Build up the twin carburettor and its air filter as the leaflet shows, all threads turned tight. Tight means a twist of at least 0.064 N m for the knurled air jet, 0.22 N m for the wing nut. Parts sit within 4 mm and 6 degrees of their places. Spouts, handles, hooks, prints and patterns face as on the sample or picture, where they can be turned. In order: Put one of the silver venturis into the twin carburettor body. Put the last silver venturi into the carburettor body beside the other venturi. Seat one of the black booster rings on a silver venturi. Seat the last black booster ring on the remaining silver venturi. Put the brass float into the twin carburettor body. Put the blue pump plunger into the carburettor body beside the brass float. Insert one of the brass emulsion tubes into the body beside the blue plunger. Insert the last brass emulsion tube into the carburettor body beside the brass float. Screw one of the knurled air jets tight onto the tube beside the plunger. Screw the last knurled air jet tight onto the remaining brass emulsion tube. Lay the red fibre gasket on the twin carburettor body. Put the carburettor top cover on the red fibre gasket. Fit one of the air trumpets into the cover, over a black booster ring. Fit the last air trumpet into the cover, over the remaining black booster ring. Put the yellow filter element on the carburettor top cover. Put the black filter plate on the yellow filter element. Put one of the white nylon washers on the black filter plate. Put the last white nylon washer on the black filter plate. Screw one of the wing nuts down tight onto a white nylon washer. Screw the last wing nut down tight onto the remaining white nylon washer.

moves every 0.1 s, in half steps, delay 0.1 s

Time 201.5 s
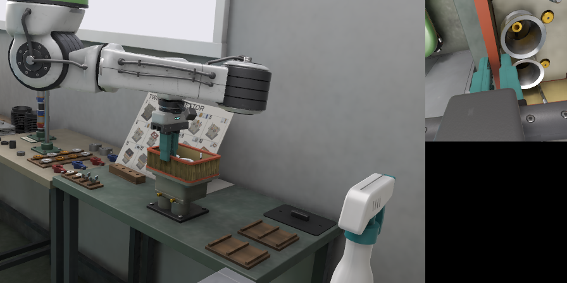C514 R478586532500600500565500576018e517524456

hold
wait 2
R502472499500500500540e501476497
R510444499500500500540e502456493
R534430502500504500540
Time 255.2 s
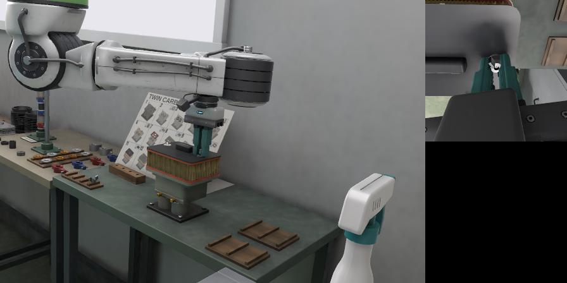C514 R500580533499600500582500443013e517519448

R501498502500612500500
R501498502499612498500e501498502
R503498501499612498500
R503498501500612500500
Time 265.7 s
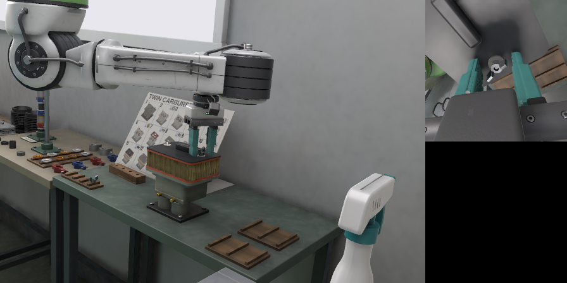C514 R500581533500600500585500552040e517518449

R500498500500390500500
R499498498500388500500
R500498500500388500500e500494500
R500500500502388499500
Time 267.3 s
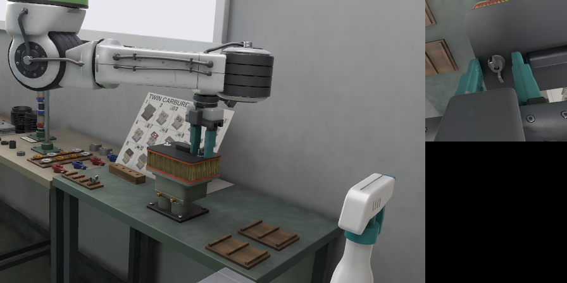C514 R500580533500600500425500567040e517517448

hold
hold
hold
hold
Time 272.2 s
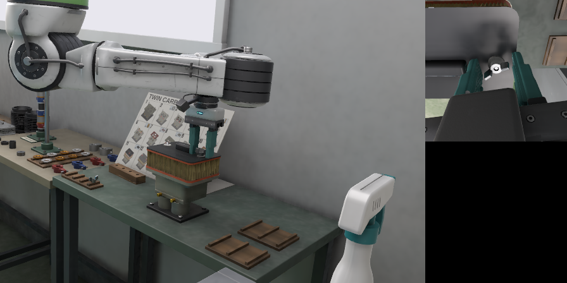C514 R500581533500600500591500458040e517519449

R500500500500384500500e501496502
R500500500500386500500
R500500500500386500500
R500500500500386500500e501498497
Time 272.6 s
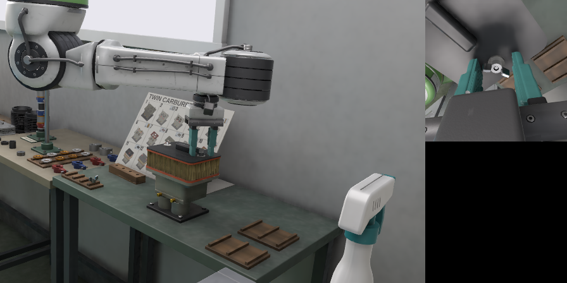C514 R500581533500600499592500539040e517518449

R500498500500386500500
R499498498500386500500e501492496
R500500500500386500500
R500500500500386500500
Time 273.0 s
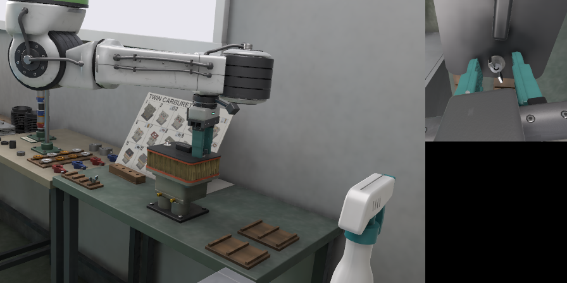C514 R500581533500600500533500594040e517518449

R500500500500386500500e500494500
R500498500500386500500
R500498500500386500500
R498500501500386500500
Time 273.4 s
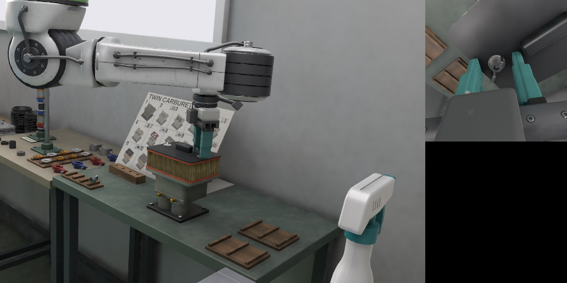C514 R500581533500600500453500588040e517517449

R500500500500386500500e501496496
R500500500500388500500
R500498500500422500500
R500498500500466500500
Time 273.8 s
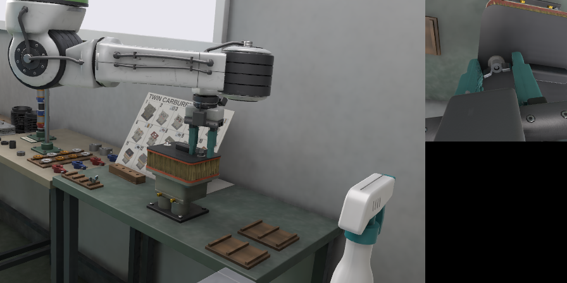C514 R500581533500600500403500524040e517517449

hold
hold
R499500498500502500486
hold
hold
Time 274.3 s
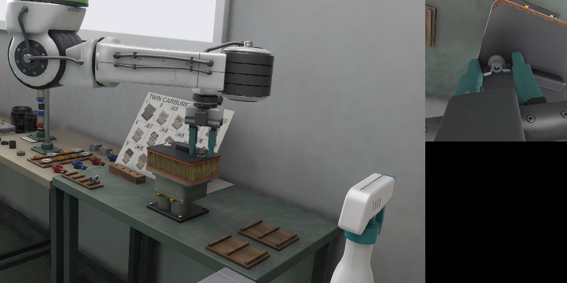C514 R500581533500600500402500521040e517517449

hold
hold
hold
R500498500500502500500
R500498500500534500490e500496500
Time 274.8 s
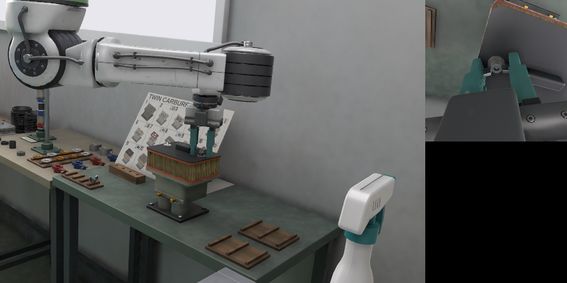C514 R500581533500600500402500521033e517517448

R500498500500574500500
R500498500500596500500
R500498500500602500500e500500500
R500498500500602500500
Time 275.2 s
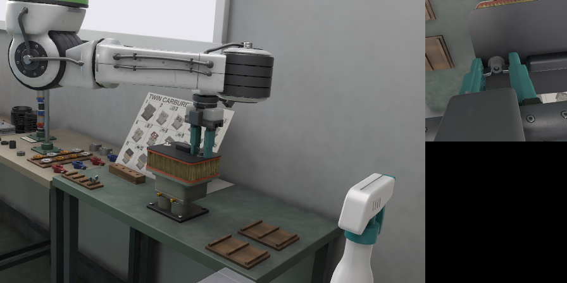C514 R500581533500600500426500568033e517517449

R500498500500602500500
R500498500500604500500e500500500
R500498500500604500500
R500498500500604500500
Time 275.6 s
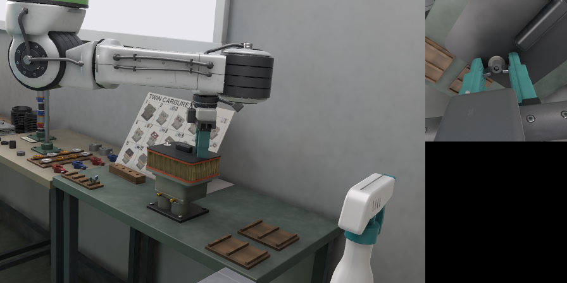C514 R500581533500600500492500600033e517517449

R500498500500602500500e500502500
R500500500500602500500
R500500500500604500500e502500499
R500500500500604500500
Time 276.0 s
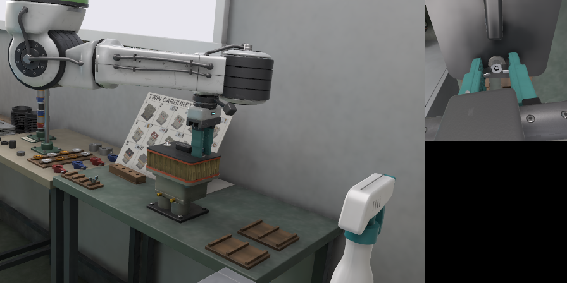C514 R500581533500600500569500572033e517518448

R500498500500600500500
R500498500500570500500
hold
R500498500500506500500
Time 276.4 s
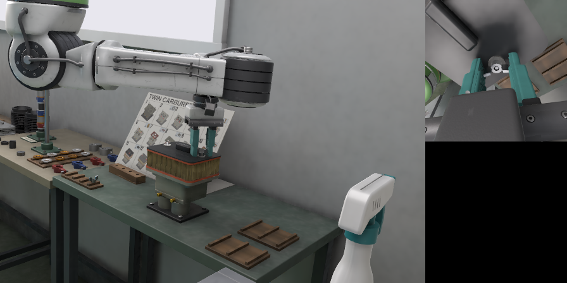C514 R500581533500600500595500531033e517519448

hold
hold
R500498500500500500510
R500498500500500500507
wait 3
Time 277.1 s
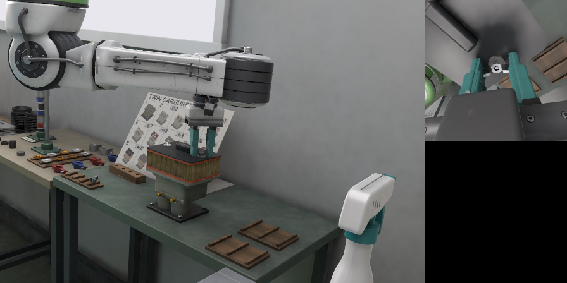C514 R500581533500600500595500530033e517519448

hold
R500500500500486500500e501492502
R500500500500450500500
R500500500500420500500
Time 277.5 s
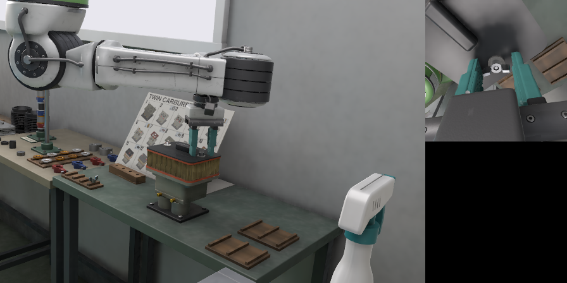C514 R500581533500600500594500534040e517519448

R499500498500408500500
R499500498500406500500e502496499
R500500500500406500500
R500498500500406500500
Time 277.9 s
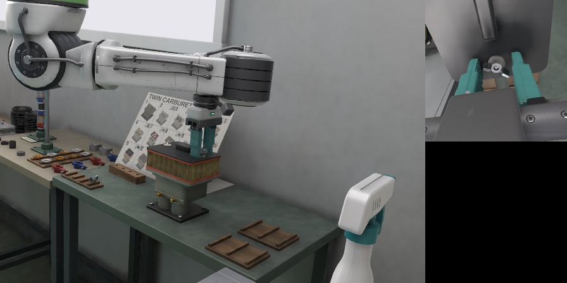C514 R500581533500600500549500587040e517518448

R500498500500406500500e500492500
R500500500500420500500
R500500500500456500500
R500498500502486499500
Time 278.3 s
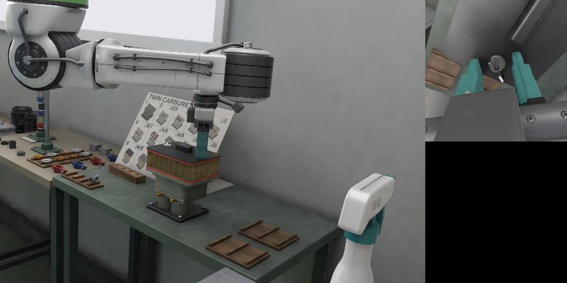C514 R500581533500600500491500600040e517517449

hold
hold
R498500501500500500460
hold
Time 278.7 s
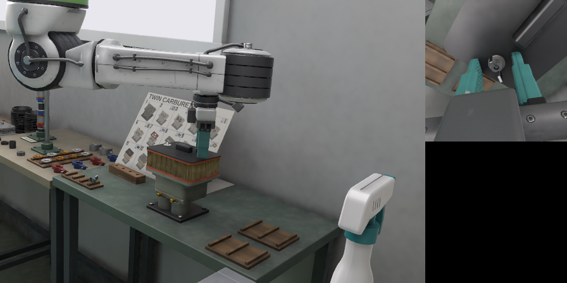C514 R500581533500600500489500599040e517517448

hold
hold
hold
hold
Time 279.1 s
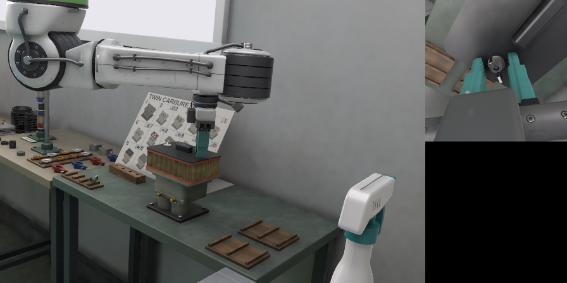C514 R500581533500600500489500599027e517517448

hold
hold
R500500500500502500500
R500500500500528500500
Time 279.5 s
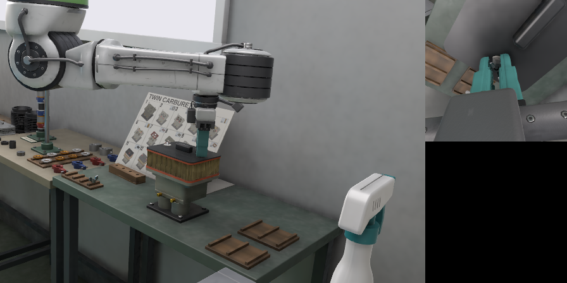C514 R500581533500600500489500599013e517517448

R500500500500560500500
R500500500500580500500e500500500
R500500500500584500500
R500500500500586500500
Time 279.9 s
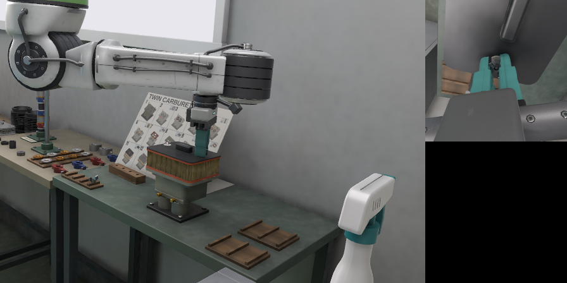C514 R500581533500600500532500595013e517518448

R500500500500586500500e500500500
R500500500500576500500
R500500500500564500500
R500500500500542500500
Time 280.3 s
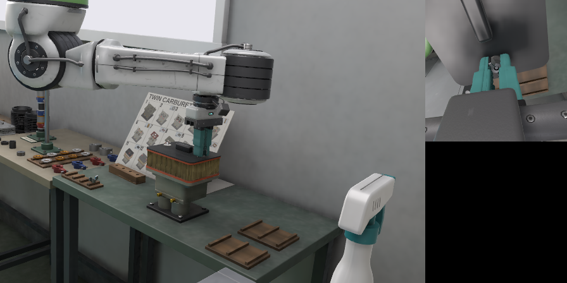C514 R500581533500600500580500560013e517518448

hold
hold
R500500500500504500527
hold
hold
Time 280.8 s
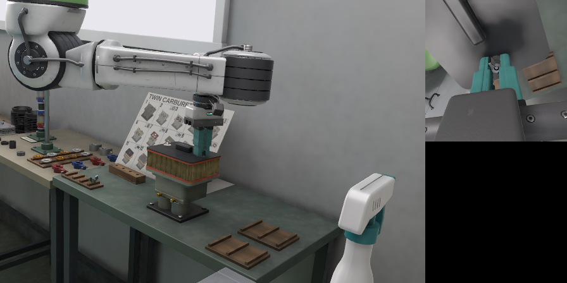C514 R500581533500600500584500554013e517518448

hold
hold
hold
hold
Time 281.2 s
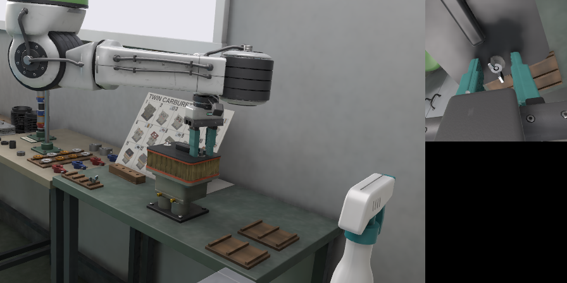C514 R500581533500600500585500553040e517518449

hold
R498470501
R491442505
R464432518500492500500e500452527
R435442533500482500500
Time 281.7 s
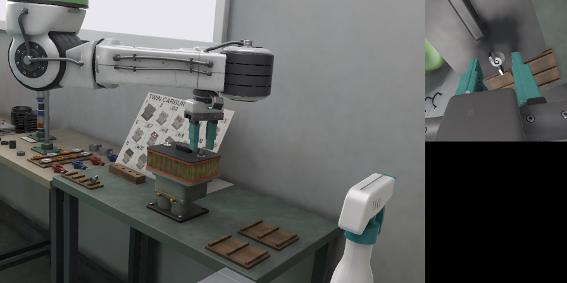C514 R499575533500600500585500553040e517515449

R413466544500464500500
R402490550500448500500
R397504553500436500500e496502594
R397510553500428500500e489502600
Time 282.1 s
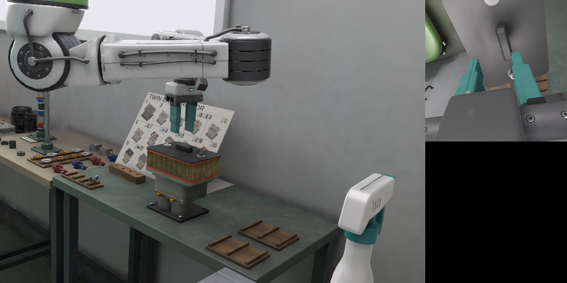C514 R483567542500600500570500572040e517510463

R401516552500424500500
R401522552500420500500
R404534549501422502500
R407546546501426502500
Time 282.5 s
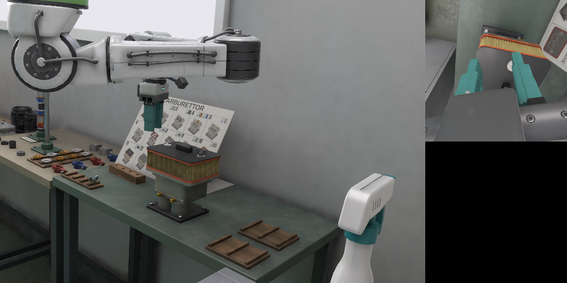C514 R461571553501600500522500598040e513512485

R415558543500432500500e465534589
R416566541500438500500
R421568542500446500500
R419568542501452502500
